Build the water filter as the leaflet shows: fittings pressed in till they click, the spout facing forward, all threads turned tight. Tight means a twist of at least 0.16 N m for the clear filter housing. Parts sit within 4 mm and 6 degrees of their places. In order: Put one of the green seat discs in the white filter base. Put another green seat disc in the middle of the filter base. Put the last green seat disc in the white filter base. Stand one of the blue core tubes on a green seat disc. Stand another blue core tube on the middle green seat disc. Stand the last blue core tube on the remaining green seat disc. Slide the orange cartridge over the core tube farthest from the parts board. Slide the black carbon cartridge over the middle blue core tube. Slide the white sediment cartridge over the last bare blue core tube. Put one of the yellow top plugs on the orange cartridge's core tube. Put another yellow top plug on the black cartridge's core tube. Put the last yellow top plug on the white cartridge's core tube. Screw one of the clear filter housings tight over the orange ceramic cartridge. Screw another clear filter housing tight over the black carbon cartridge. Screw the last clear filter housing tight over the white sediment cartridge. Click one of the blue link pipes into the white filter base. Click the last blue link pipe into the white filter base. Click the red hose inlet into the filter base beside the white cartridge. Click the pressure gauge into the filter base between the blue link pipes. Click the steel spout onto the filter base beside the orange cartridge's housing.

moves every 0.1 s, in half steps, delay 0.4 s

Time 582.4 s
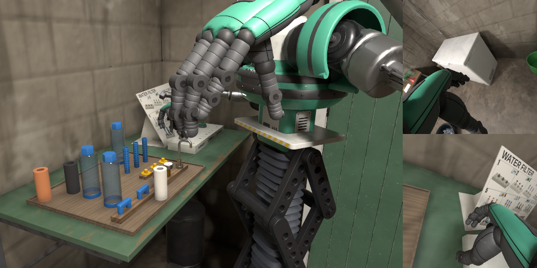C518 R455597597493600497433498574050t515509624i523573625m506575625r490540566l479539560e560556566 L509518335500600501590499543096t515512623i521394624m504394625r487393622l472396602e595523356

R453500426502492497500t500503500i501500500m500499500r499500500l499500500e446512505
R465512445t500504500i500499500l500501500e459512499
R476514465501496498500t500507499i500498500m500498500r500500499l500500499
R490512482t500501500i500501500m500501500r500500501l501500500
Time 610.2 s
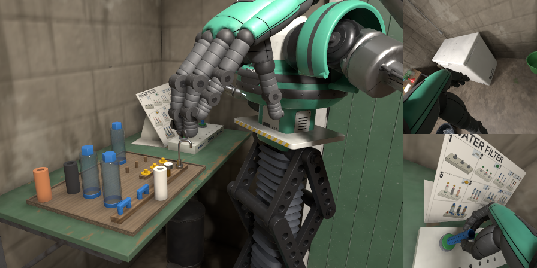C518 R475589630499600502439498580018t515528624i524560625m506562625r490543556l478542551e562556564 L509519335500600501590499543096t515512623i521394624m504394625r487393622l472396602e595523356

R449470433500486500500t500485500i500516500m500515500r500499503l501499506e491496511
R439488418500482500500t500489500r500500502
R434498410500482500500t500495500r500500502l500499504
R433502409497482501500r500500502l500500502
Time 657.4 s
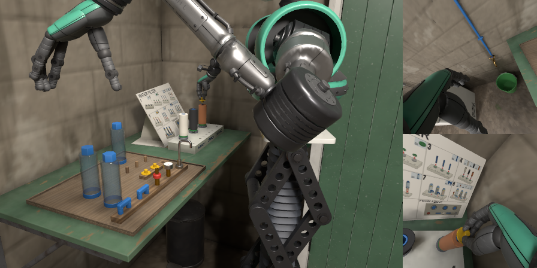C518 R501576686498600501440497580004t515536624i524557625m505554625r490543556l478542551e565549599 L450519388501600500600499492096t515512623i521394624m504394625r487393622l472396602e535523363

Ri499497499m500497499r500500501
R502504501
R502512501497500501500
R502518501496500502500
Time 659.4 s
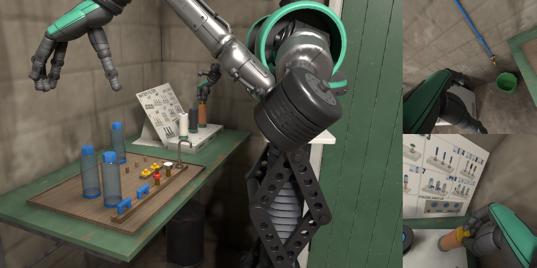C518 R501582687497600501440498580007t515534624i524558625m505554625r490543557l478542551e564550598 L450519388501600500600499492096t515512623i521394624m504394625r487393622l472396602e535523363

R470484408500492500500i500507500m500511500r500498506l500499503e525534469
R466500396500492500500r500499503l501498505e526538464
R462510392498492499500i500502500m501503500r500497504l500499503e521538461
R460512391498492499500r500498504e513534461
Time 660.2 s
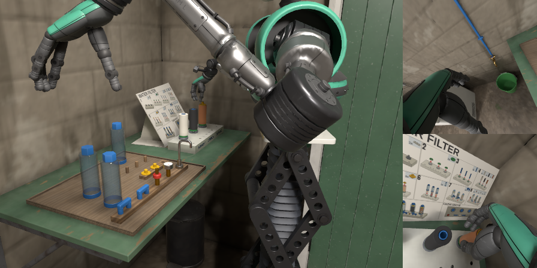C518 R492576661497600501435497576026t515526624i524567625m506568625r490540562l478539556e570559589 L450519388501600500600499492096t515512623i521394624m504394625r487393622l472396602e535523363

R462508392499492502500
R463514393498492499500
R462522394498492499500
R463528397500492500500l501500500e499514474
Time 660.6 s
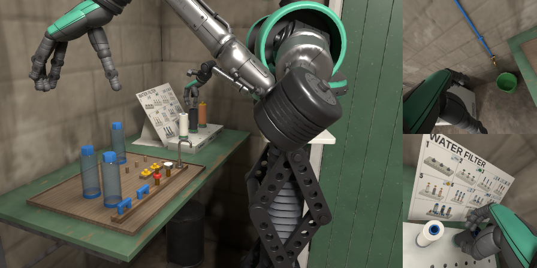C518 R485578638498600501431498572027t515526624i524568625m506568625r490540565l478540558e572564581 L450519388501600500600499492096t515512623i521394624m504394625r487393622l472396602e535523363

R465536398500492500500
R466542399498492499500
R465546401498492499500
R464548403500492500500
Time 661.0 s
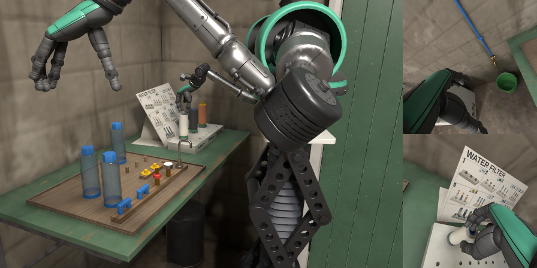C518 R477582616498600501427498569027t515526624i524568625m506568625r490540566l478539560e571568575 L450519388501600500600499492096t515512623i521394624m504394625r487393622l472396602e535523363

R465546401500492500500
R465544401500492500500
R464542400500492500500
R465540398500492500500
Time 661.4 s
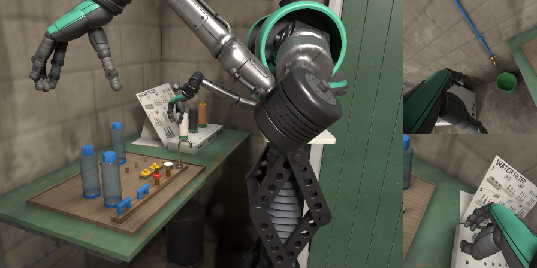C518 R471590597498600500424498565027t515526624i524568625m506568625r490540566l479539559e570571570 L450519388501600500600499492096t515512623i521394624m504394625r487393622l472396602e535523363

R465536398499492502500
R465536398499494502500e472506477
R469540407500494500500e468500495
R473544424500494500500e472500493
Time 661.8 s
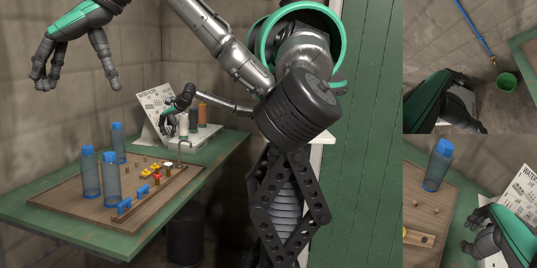C518 R463601575499600501420498560027t515526624i524568625m506568625r490540566l479539559e565574560 L450519388501600500600499492096t515512623i521394624m504394625r487393622l472396602e535523363

R482540448e482502487
R489532468e489500498
R495518485500498500500e494498506
Re499498506
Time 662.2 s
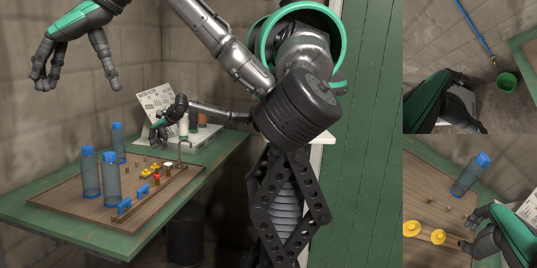C518 R456609555499600501418499557027t515526624i524568625m506568625r490540566l479539559e559575556 L450519388501600500600499492096t515512623i521394624m504394625r487393622l472396602e535523363

hold
hold
R502516501
R502530501t500502500i500498500m500498500
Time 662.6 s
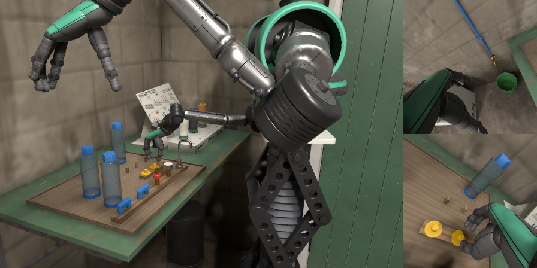C518 R454615549499600501417499556027t515526624i524568625m506568625r490540566l479539559e557575556 L450519388501600500600499492096t515512623i521394624m504394625r487393622l472396602e535523363

R503534499t500504500i500496500m500496500
R500524500499500502500t500504500
R500514500t500504500i500496500m500496500
Rt500504500i500496500m500496500
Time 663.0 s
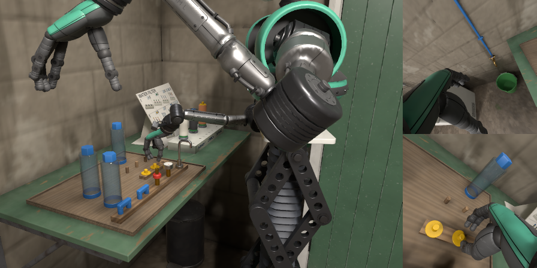C518 R454617549499600501417499556027t515526624i524568625m506568625r490540566l479539559e558575556 L450519388501600500600499492096t515512623i521394624m504394625r487393622l472396602e535523363

Ri500496500m500496500
Rt500504500i500496500m500496500
Rt499504500i500496500m500496500
Ri500496500m500496500
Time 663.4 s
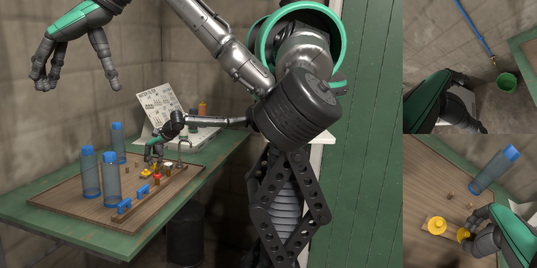C518 R454621549498600500417498556018t515530624i524563625m506563625r490540566l479539559e558575555 L450519388501600500600499492096t515512623i521394624m504394625r487393622l472396602e535523363

Rt500504500i500495500m500496500
Rt500499500i500495500m500501500
Rt501504498i499499499m500499499
Rt501509497i499498498m500497498r500500498l500500498
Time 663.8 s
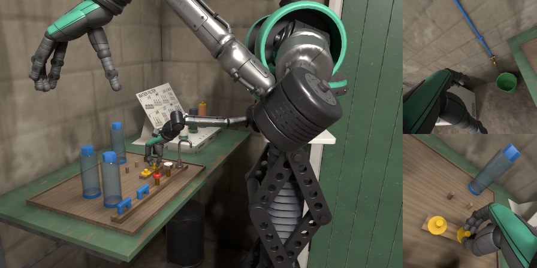C518 R454621549498600500417498556009t515534624i524558625m506559625r490540566l479539559e558575555 L450519388501600500600499492096t515512623i521394624m504394625r487393622l472396602e535523363

R500498500t501509498i499500499m500497499r500500497
R500484500i499497499l500500497
R502468504m499497499r500500497
R507450523m499496498r500500497l501501498
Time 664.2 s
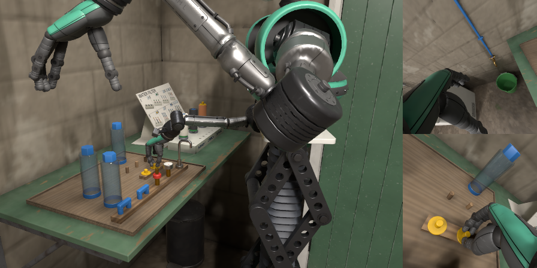C518 R454621549498600500417498556008t515534624i524556625m507558625r490540566l479539559e558575555 L450519388501600500600499492096t515512623i521394624m504394625r487393622l472396602e535523363

R515442546l501501498
R523442571i499495498r500500497l501501498
R529450589t500508497l500500498
R531456597t500509497i499494498m500496499r500501497l500500498
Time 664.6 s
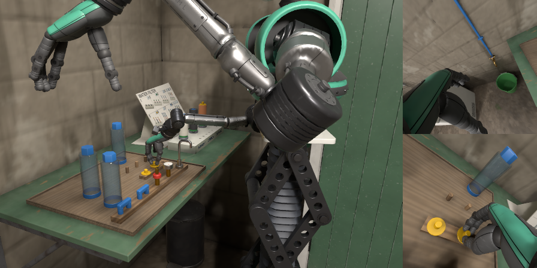C518 R454617549498600500417498555007t515536624i524558625m506558625r490540562l479540556e559575557 L450519388501600500600499492096t515512623i521394624m504394625r487393622l472396602e535523363

R532460600t500507498i499496499m500497499l500500498e532478556
R533458598t501506498
R531454597r499501499l500501499
R531452597
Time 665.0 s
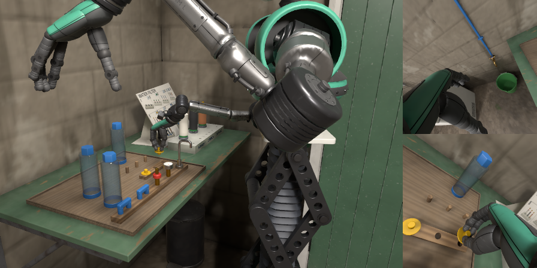C518 R459605564498600500417498555006t515536624i524557625m506557625r490540559l479541554e565573566 L450519388501600500600499492096t515512623i521394624m504394625r487393622l472396602e535523363

R529452596
R530450594
R530448594t500508497i499495498r500501499l500500499
R532450595t500510497m500496498
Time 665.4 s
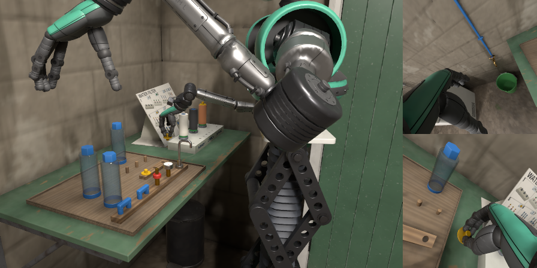C518 R466596584498600500416498555006t515536624i523557625m506557625r490542557l479541552e571567576 L450519388501600500600499492096t515512623i521394624m504394625r487393622l472396602e535523363

R532452595
R531454597t501510497i499495498
R532460600
R533472603
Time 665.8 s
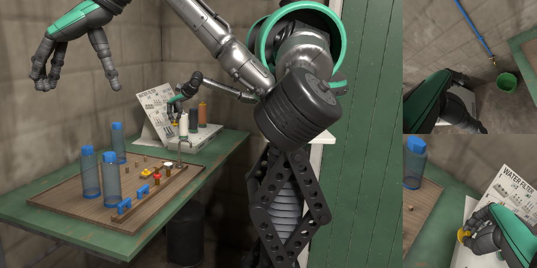C518 R472586604498600500416498554006t515536624i523557625m506557625r490542556l478542551e575562583 L450519388501600500600499492096t515512623i521394624m504394625r487393622l472396602e535523363

R533484605
R535492606
R536494605
R531498597
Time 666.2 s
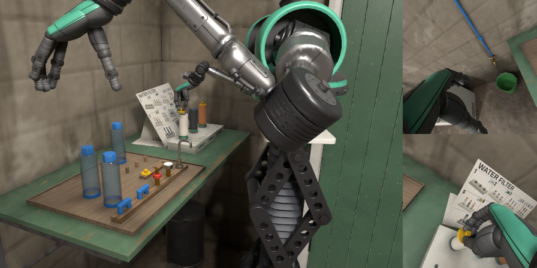C518 R478577624498600500416498554006t514536624i523557625m506557625r490543556l478542551e577558589 L450519388501600500600499492096t515512623i521394624m504394625r487393622l472396602e535523363

R527504585
R521512563
R514516539
R506512517
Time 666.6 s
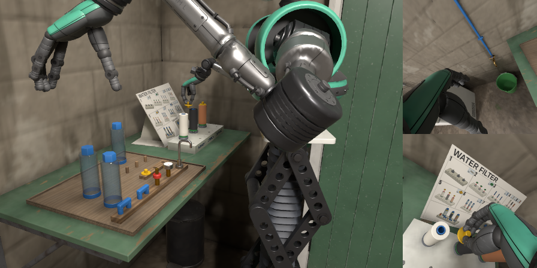C518 R485574646498600500416498554006t514536624i523557625m506557625r490543556l478542551e576553593 L450519388501600500600499492096t515512623i521394624m504394625r487393622l472396602e535523363

hold
R500500500
hold
hold
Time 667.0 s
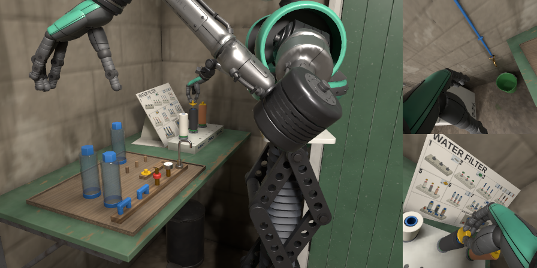C518 R489577658498600500416498554006t514536624i523557625m506557625r490543556l478542551e575552595 L450519388501600500600499492096t515512623i521394624m504394625r487393622l472396602e535523363

R500508500
R501516498
R501520498
R501520498
R501520498
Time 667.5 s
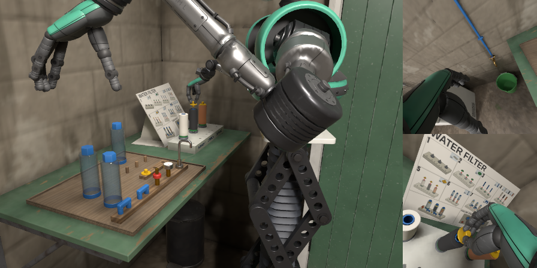C518 R489577658498600501416498554006t514536624i523557625m506557625r490543556l478542551e575552595 L450519388501600500600499492096t515512623i521394624m504394625r487393622l472396602e535523363

R500520500
hold
R500504500
hold
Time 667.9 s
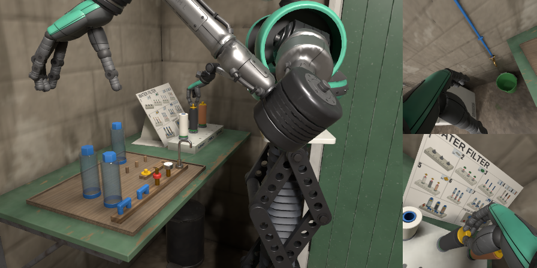C518 R489582658498600501416498554006t514536624i523557625m506557625r490543556l478542551e575553594 L450519388501600500600499492096t515512623i521394624m504394625r487393622l472396602e535523363

hold
R500500500t500505498i500497499m500498499
Rt500499500i500499500m500499500
R499498502i500501500m500501500
R499496502t500499500i500502500m500502500
R500480500t500498500i500503500m500503500
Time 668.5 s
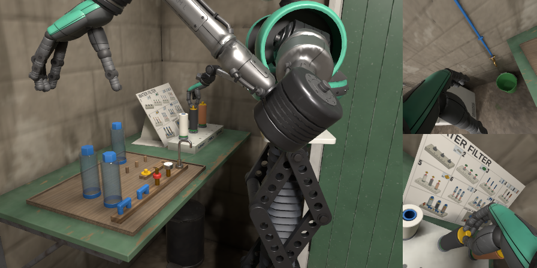C518 R489583658498600501416498554006t514536624i523557625m506557624r490543556l478542551e575554593 L450519388501600500600499492096t515512623i521394624m504394625r487393622l472396602e535523363

R499464495t500501500i499500500m500500499
R488458465500498500500t500495500i500505500m500505500r500500501l500500501
R478468431500496500500t500493500i500507500m500508500r500500503l500499504
R470488408500496500500t501492500i500508500m500508501r500499503l500499503
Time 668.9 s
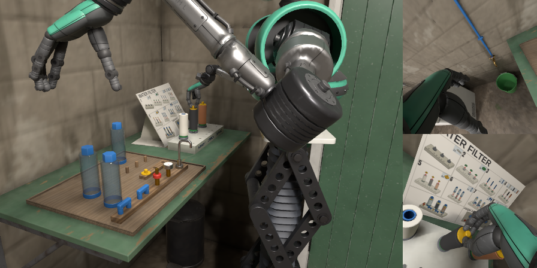C518 R489582658498600501416498554010t514534624i524559625m506559625r490543556l478542551e575553594 L450519388501600500600499492096t515512623i521394624m504394625r487393622l472396602e535523363

R466506399500496500500r500498507l501498505
R464516395498496499500i500502500l501500503e508518479
R464518395498496499500r500500504l500500503
R463520397500496500500r500500502l500500502
